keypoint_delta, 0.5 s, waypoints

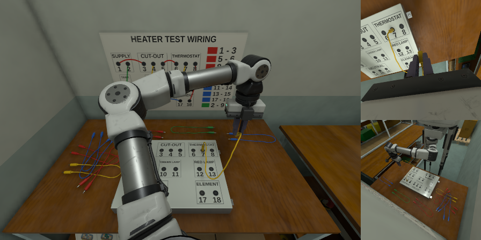R 209 374 393, 1 99 -10, 100 -2 -6, 11. Base. Head 0 39. Camera 607, 0 63 78, 100 0 0

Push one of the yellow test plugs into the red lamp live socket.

R365546513551469404526470421
